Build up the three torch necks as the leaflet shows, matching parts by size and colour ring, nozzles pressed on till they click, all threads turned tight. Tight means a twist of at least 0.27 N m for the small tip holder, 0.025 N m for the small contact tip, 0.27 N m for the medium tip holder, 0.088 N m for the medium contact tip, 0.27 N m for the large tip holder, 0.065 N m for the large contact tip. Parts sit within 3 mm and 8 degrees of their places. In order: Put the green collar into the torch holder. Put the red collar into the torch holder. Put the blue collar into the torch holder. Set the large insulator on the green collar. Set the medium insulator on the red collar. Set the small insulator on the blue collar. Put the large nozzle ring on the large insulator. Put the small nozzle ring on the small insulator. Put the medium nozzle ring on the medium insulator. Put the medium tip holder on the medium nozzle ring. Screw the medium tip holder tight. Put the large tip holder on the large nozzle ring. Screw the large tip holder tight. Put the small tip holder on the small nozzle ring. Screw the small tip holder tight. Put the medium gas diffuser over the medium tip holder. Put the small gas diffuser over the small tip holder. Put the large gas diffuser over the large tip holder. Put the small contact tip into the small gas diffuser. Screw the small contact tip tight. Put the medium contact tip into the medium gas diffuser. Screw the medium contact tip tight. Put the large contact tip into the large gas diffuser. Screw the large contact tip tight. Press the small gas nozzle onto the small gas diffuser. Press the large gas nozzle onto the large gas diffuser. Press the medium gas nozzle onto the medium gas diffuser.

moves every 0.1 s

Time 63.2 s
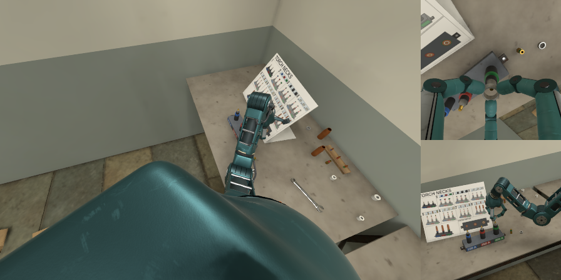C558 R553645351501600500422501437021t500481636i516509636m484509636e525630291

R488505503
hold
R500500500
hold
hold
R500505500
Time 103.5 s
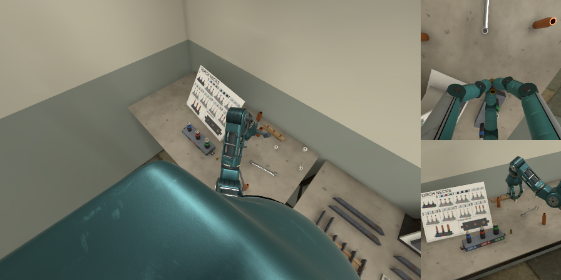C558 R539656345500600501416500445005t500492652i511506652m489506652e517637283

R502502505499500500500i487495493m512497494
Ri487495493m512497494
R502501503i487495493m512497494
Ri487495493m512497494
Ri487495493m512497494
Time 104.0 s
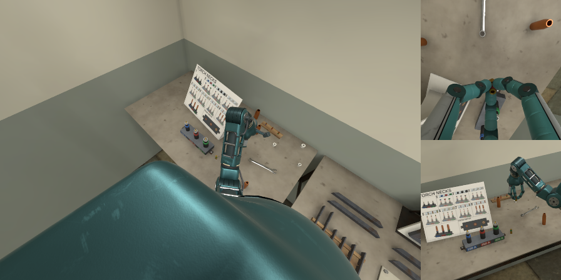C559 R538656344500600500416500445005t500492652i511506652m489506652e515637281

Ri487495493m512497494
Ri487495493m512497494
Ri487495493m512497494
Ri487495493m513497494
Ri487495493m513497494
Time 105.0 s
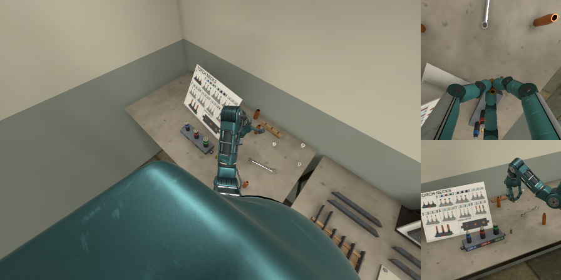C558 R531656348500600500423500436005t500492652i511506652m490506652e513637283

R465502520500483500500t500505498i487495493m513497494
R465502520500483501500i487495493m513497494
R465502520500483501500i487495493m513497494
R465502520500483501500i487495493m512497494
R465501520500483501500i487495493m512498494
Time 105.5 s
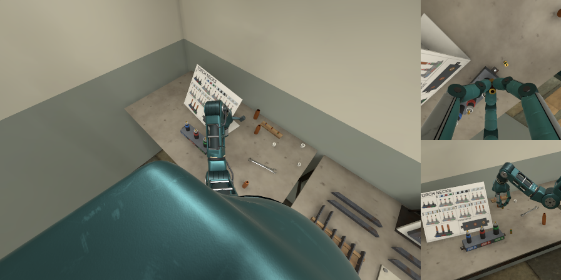C558 R512658359500600499448499415005t500492652i511506652m490506652e506633288

R465502519500483500500i487495493m512498494
R465503520501483500500i487495493m513498494
R465503520501483501500i487495493m512498494
R465504519500483501500i487495493m512498494
R465505519500483501500i487495493m512498494
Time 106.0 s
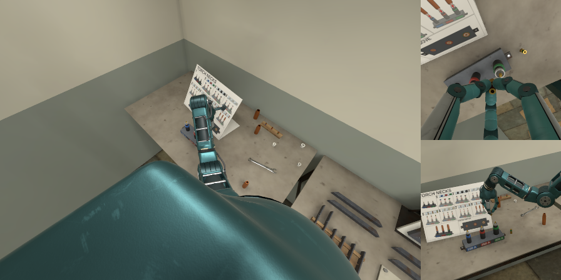C558 R493659370500600498478498403005t500492652i511506652m490506652e499628295

R466508520500484501500i487495493m512498494
R469511518500485500500i487495493m512498494
R478513512501489500500i487495493m512498494
R488512506501494501500i487495493m512498494
R496507502i487495493m512498494
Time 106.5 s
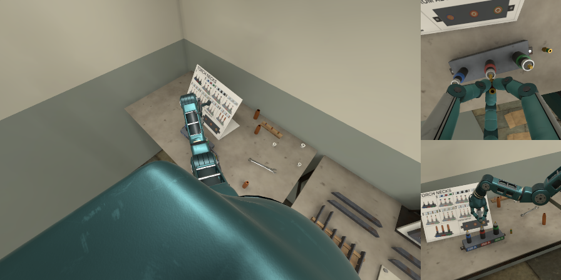C558 R479665378501600498501498400005t500492652i511506652m490506652e495623299

Ri487495493m512498494
Ri487495493m512498494
Ri487495493m512498494
R500501500501500500500i487495493m512498494
R500505500502500499500i487495493m512498494
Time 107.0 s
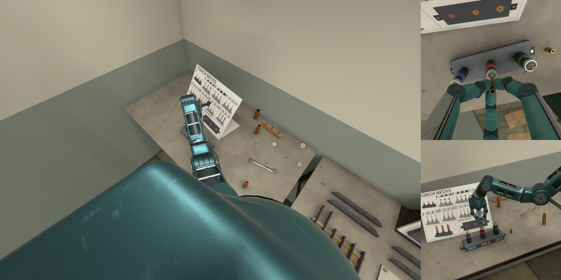C558 R478666378500600498501498400005t500492652i511506652m490506651e495623299

R500508499503500498500i487495493m512498494
R500508499i487495493m512498494
R500507500i487495493m512498495
R500506500i487495493m512498495
R500505500i487495493m512498495
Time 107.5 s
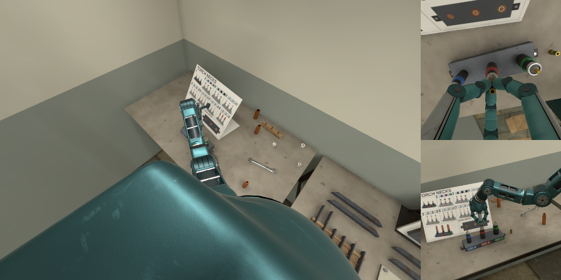C558 R478670378502600501501501400005t500492652i511506652m489506652e494625297

R500503500i486495492m513498494
Ri486495492m513498494
Ri487496493m513498494
Ri487496493m513498494
R500500500500502500500i487496493m513498494
R500500500499509500500i487496493m513498494
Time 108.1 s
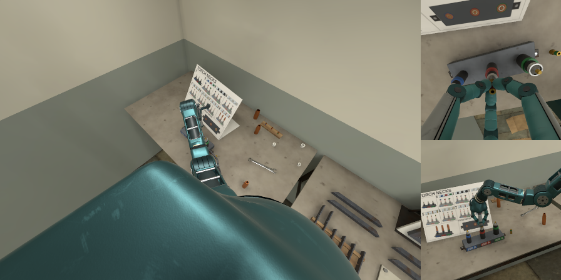C558 R478671378502600501501501400005t500492652i511506652m489506652e494625297

R500500500496518501500i487496493m513498494
R501500500493530502500i487496493m513498494
R501500500492540503500i487496493m512498494
R501500500491548505500i487496493m512498494
R501500499492553507500i487496493m512498494
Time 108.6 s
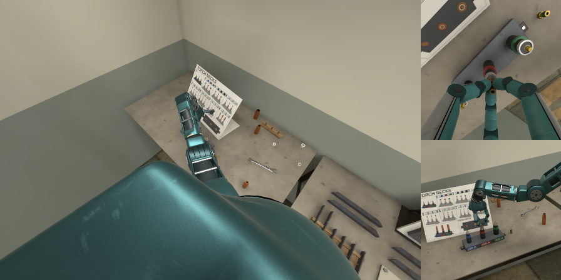C558 R479671378493599490443488419005t500491653i511506652m490506651e491615305

R501500498493556508500i487496494m512498495
R501500497495556508500i487495493m512498495
R500500497498556505500i487495493m512498495
R498500497500556502500i486495493m512498495
R498500498500556500500i487495493m512498494
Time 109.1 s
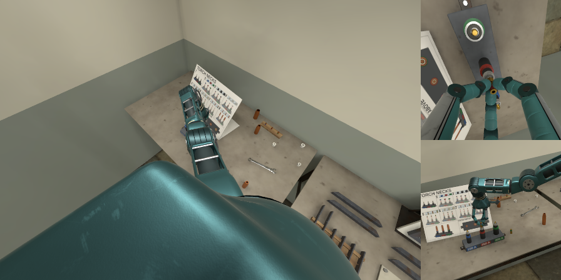C558 R479671377476597500403476498005t500491652i511506652m490506652e491605313

R497500498499556500500i487495493m512498494
R497500499500555501500i487495493m512499494
R497500500500555501500i486495493m512499495
R497500500500556501500i487495493m511499495
R497500501500556501500i487495493m511499495
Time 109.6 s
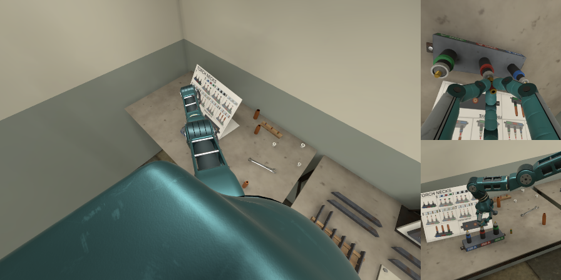C558 R479671377491597522459476588005t500491653i511506652m490506652e491599317

R497500502501556501500t501506497i487495493m511499495
R497500502501556501500i487495493m511499495
R498500503501556502500i486495493m511499495
R499500504501556502500t501506497i487495493m511499495
R499500504501556501500i487495493m511499495
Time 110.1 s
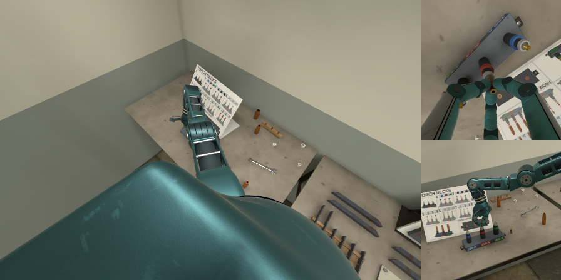C558 R478671377515597519555476580006t500491653i511506652m490506652e493600316

R500500504501556501500t501507497i487495493m511499495
R501500504502557501500t501507497i487495493m511499495
R501500503502557501500t501507497i487495493m511499495
R502500503502556500500t501507496i487494492m511499495
R503500503501556500500t501507496i487495493m510499495
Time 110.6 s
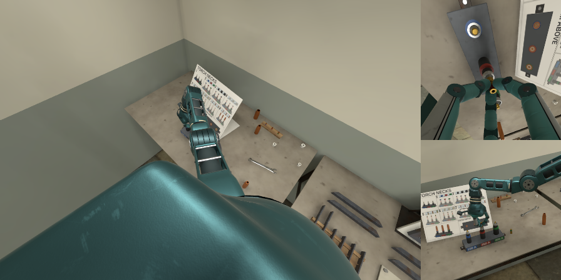C558 R478671377525597500597475502005t500491653i511506652m490506652e495606313

R503500502501556500500t501507496i487494493m510499495
R503500502502555500500i488495493m510499495
R503500501502552500500t501508497i487494493m510499496
R503500501502543500500t501508497i487494493m510499496
R503500500501524500500i487494493m510499496
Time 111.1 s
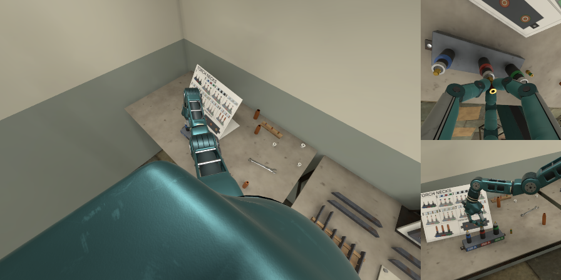C559 R478671378512597479549476416006t500490653i510506652m490506652e494610310

Rt501508496i487494493m510499495
Rt501508496i487494493m510499495
Rt501508496i488494493m510499495
Rt500505498i492496496m507499497
Rt500501499i498499499m502500499
R501500499500497499500t500499500i501500500m499500500
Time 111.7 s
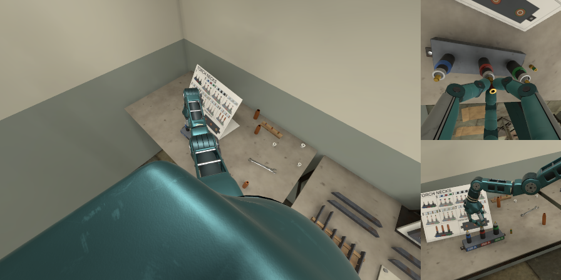C559 R478671378511597478544476413007t500489653i511506652m489506652e494610310

R501500499500491499500t500499500i501501500m499501500
R501501499500482500500t500498500i502501500m498501500
R500501498500464500500t500498500i502501500m498501500
R500500498500448500500t500496500i503502500m497502500
R500500498500442501500i501501500m498501500
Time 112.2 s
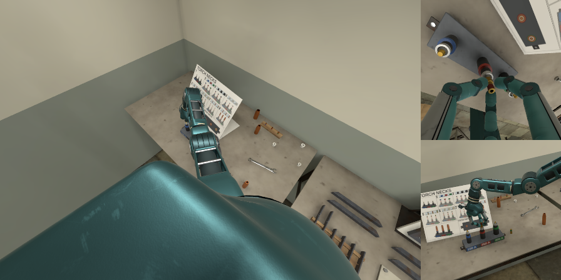C558 R478671377522597489586475455015t500485653i514508652m486508652e494609311

R500500499500441501500t500498499
R500500499500441500500t500499499
R500499499500441500500
R500499499499441500500t500499500
R501499499499441500500
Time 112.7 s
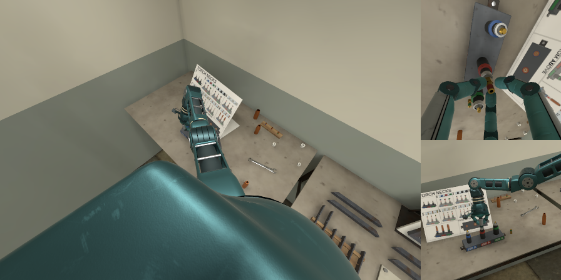C558 R478671377520597515578475557016t500483652i514508652m486508652e494604314

R501500498499441500500
R502500499499441500500
R502499499500441500500
R501499499500442500500i501500500
R501499500499441500500
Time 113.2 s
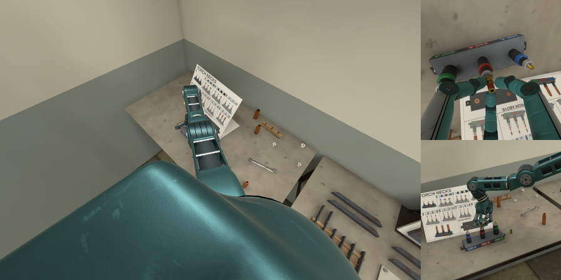C558 R479671377499597525495475597017t500483652i514508652m486508652e493600316

R501499500499441500500
R501500500500441500500
R500500501500441500500
R500499502500441499500
R500500501500441499500
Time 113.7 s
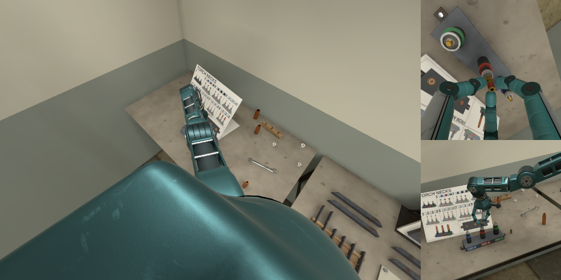C558 R479671378477597510411475539017t500483652i515508652m486508652e491601315

R500501501500441500500
R499500502500441500500
R500500501501441500500
R499499501501442500500
R499500500500442500500
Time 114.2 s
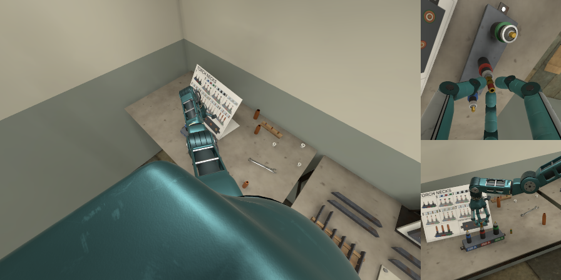C558 R478670378483597482433476430017t500483652i515508652m486508652e492607312

R499500501500443500500t500504500i497498500m503498500
R499500501501447500500t500505500i496498500m504498500
R499500501501456500500t500505500i496498500
R500500500500473500500t500505500i496497500m504498500
Rt500505500i499500500m504498500
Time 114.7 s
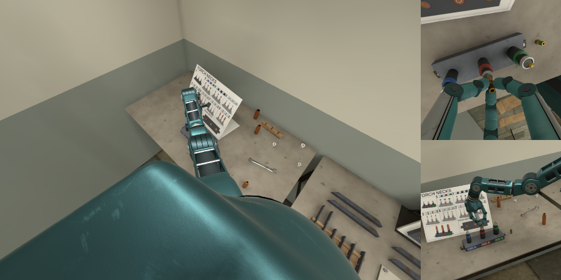C558 R478670378500597476499476403008t500488653i511507653m489506653e493610310

R501500500500505501500t500501499i497499499m502499499
R501501499500520500500t500504497i493496496m506496496
R502501498500539500500t500507495i489494493m510494493
R502500498500553500500
R502500498500558500500t500508496i490494494m510494494
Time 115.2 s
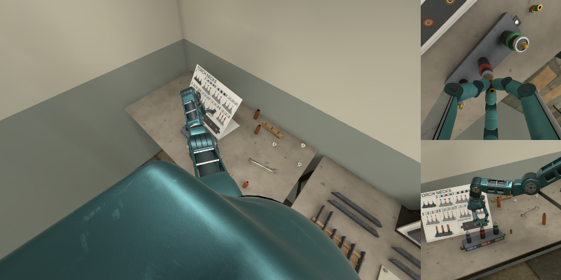C559 R479671377485597481442476422006t500489652i510506652m490506652e493609310

R502499498500559500500
R501499498500559500500
R500499498499559499500
R500499498499559500500
R499499498500559500500
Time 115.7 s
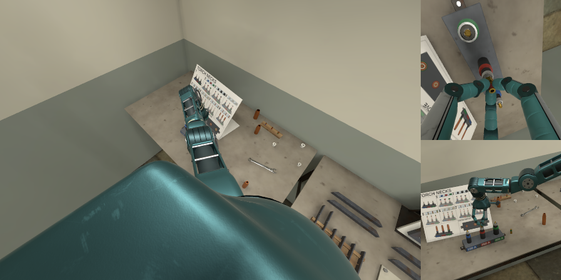C558 R479671377476597505405475518006t500489652i510506652m490506652e491604313

R499499498500559500500
R499499498500559500500
R498499499500559500500
R498499499500559500500
R498499500500559501500
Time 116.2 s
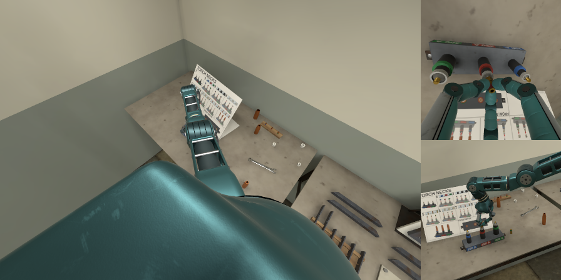C558 R479671377494597524473475593006t500489652i510506652m490506652e492599316

R498499501500559501500
R498499501500559501500
R498500502500559501500
R499500502500559500500
R499499502501560500500
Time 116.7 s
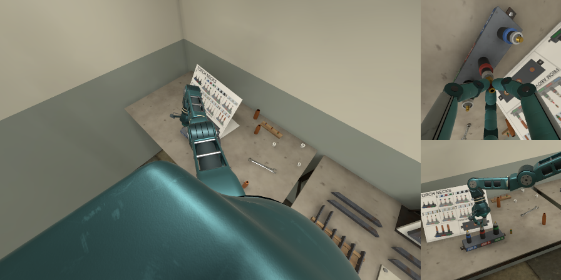C558 R478671377519597516571475566006t500489652i510506652m490506652e493601316

R499500503501560500500
R500500503501559501500
R501499503501559501500
R501500503501559500500
R501500502500559500500
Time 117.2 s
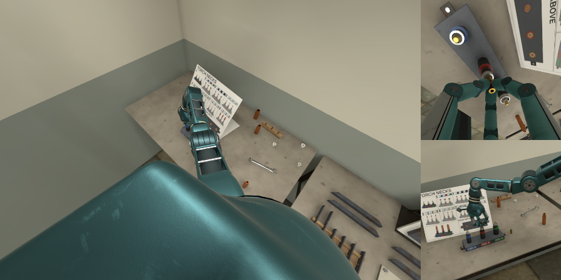C558 R478671377524597493594476475006t500489652i510506652m490506652e495607312

R502500502501557500500
R502500502501553500500
R502499501500543499500i491494495m510493494
R501500500500524499500i491494495m510493494
Ri491494495m510493494
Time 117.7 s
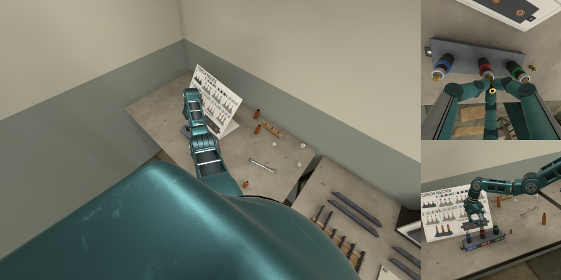C558 R478671378511597478544476414006t500489652i510506652m490506652e494610311

Ri491494495m510493494
R501499500i491494495m510493494
R501499500500500500500i491494495m510493494
Ri491494495m510493494
Rm510493494
R501500500500499500500t500505498i494496497m506495496
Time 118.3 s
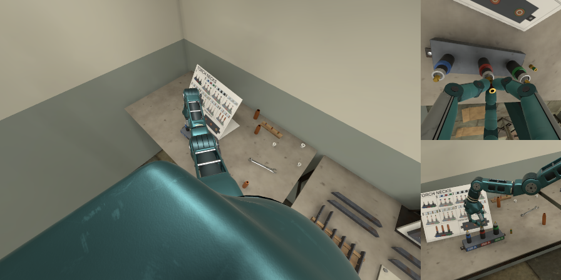C558 R478671378511597479543476413006t500489652i510506652m490506652e494610310

R501500500500498500500t500501499i499499499m502499499
R501499499500496500500t500499500i501500500m499500500
R501500499499492500500t500498500i501501500m499501500
R500500499499482500500t500498500i502501500m499501500
R499500499500464500500t500498500i503501500m498501500
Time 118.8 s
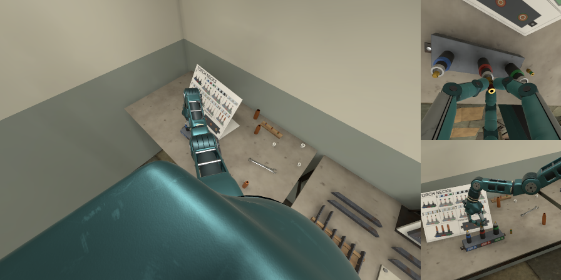C558 R478671378514597480555476420010t500487652i512507652m488507653e494610310

R499500498500448500500t500498500
R499500497499442500500
R499500498499441500500t500499500
R500500499500441500500t500499500
R501500498500441501500m499501500
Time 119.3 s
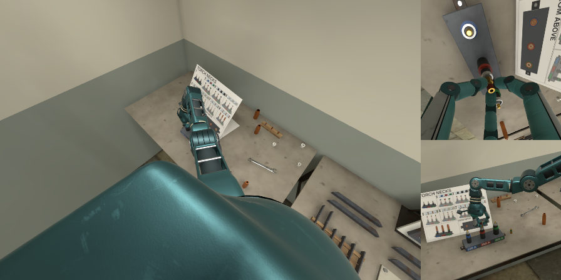C558 R478671377525597502596475507015t500485652i514508652m487508653e494606313

R501499498499441501500t500499500i501500500
R501499499499441500500
R501500499500441500500
R501500499500441500500t500499500
R501499499499442500500
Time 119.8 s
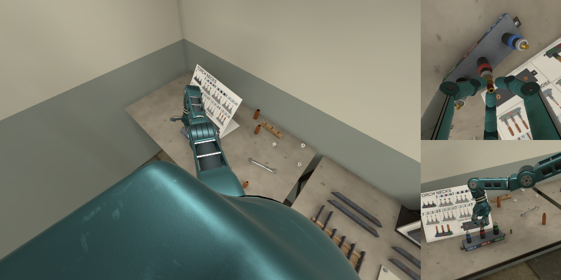C558 R479671377509597523536475590017t500484652i514508652m486508653e493600316

R501499499499442499500
R501500499500441500500
R501500500500441500500
R501500500500441499500
R500499501500441499500
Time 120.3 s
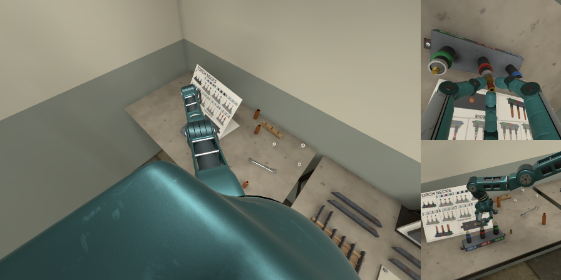C558 R479671377486597520445475580017t500483652i514508652m486508653e492599316

R500500501500441500500
R500500501500441500500
R501500501500441499500
R500500501500441499500
R499500501500441500500
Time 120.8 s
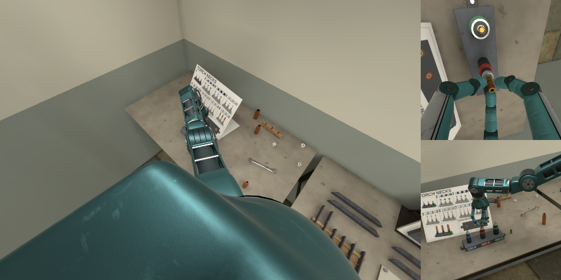C558 R479671377477597494406476475017t500483652i514508652m486508653e491605313

R499500501500441500500
R499500501501442500500
R499500501501443500500t500503500i497498500m504498500
R499500501500447500500t500504500i496498500
R499500501500457500500t500504500i496497500m505497500
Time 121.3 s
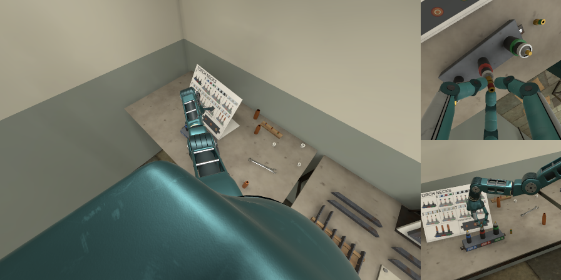C558 R478671378492597477468476408014t500484652i513508653m487508653e493609310

R500500500500473500500t500504501i495497500m505497500
Rt500504501i499500500m505497500
R501500500500505501500t500501500i498499499m502499499
R502501500500520501500t500503497i494496496m506496496
R502501499500539500500t500506496i489494494m510494493
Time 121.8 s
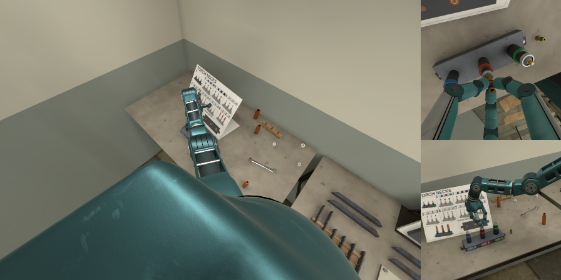C558 R479671378496597476487476404008t500488653i511506653m490506653e493610310

R502500499500553500500i491495495
R502500499500558500500t500507497i491495495m510494494
R502500498500559499500t500507496i490494494m511494493
R501500498500559499500t500508496i489494494m512493493
R501500498500559500500
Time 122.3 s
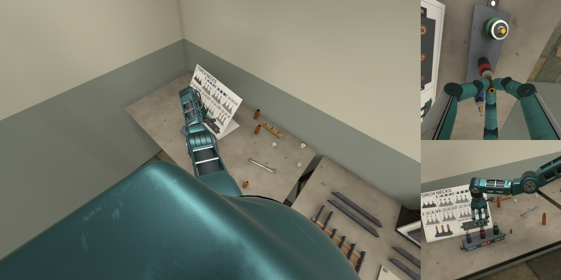C558 R479671377477597491410476464006t500489652i510506652m491505652e492607312

R500499498500560500500
R500499498499560500500
R499500498499559500500
R499500498500558500500
R499499498500559500500
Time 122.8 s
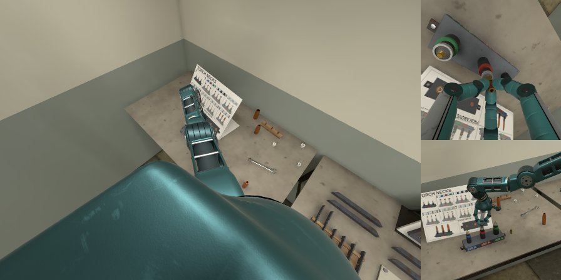C558 R479671377481597515421476557006t500488652i510506652m491505652e491600315

R498499499500559501500
R498500500500559501500
R498499500500559500500
R498499500500559500500
R498500501500559501500
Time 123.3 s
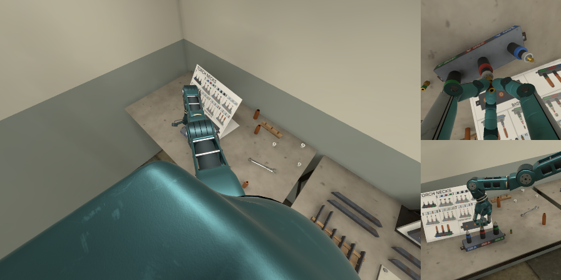C558 R478671377508597524526475593006t500489652i510506652m491505653e492599316

R499500502500559501500
R499500502500559501500
R499500502501559500500
R500500502501559500500
R500500502501559500500
